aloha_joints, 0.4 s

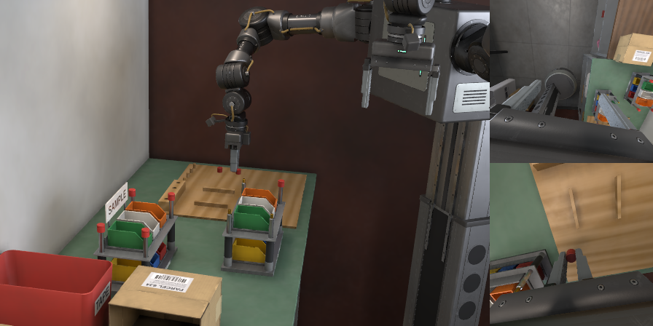R joints 82 54 -117 105 -59 -13 -11, 434 -390 162, 0 0 -100, -50 -86 0, 17. L joints 152 49 -133 124 -77 35 -156, 400 369 546, 0 0 -100, 76 -65 0, 110. Torso joints 913. Base. Camera 1140 1410 840, -36 -87 -33, -93 37 4
[2.656, 0.852, -2.324, 2.171, -1.336, 0.615, -2.717, 1.00, 1.431, 0.934, -2.035, 1.829, -1.027, -0.223, -0.190, 0.16, 0.913, 0.000, 0.000, 0.000]

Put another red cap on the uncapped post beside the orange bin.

[2.654, 0.854, -2.325, 2.173, -1.334, 0.612, -2.715, 1.00, 1.498, 0.734, -2.000, 1.920, -1.131, -0.205, -0.018, 0.00, 0.915, 0.000, 0.000, 0.000]
